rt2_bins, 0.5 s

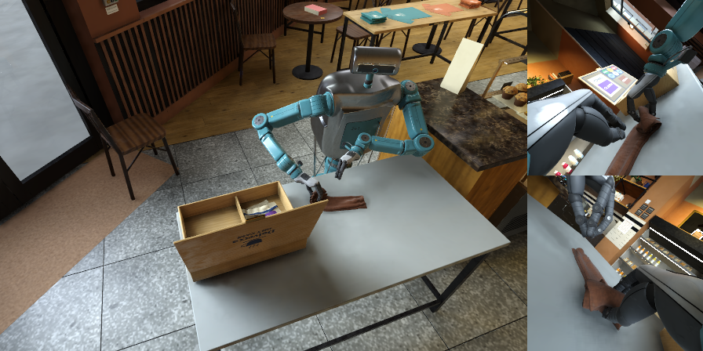R 426 -343 22, 42 26 -87, 73 47 50, 14, tips 15 33 125, 21 62 125, 4 62 126. L 382 -223 90, 38 -49 -79, -48 63 -62, 0, tips 14 -40 124, 22 -49 125, 4 -50 125. Base. Camera 1330 -827 1162, -69 17 -70, 25 97 -2

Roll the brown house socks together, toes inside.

0 131 130 132 108 160 129 216 128 128 128 128 128 128 128 128 128 128 128 128 128 128 128 255 128 128 128 128 128 128 128 128 128 128 128 128
